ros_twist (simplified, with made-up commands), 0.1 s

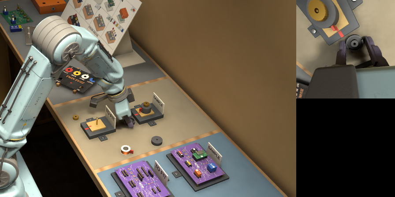R 520 77 16, 38 -15 -91, -35 -94 1, 41. Camera -133 -1016 1057, 44 67 -60, 87 -49 9

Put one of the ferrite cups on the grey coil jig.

twist: {linear: {x: 0.000, y: 0.000, z: 0.000}, angular: {x: 0.00, y: 0.00, z: 0.00}}
gripper: {position: 0.030}
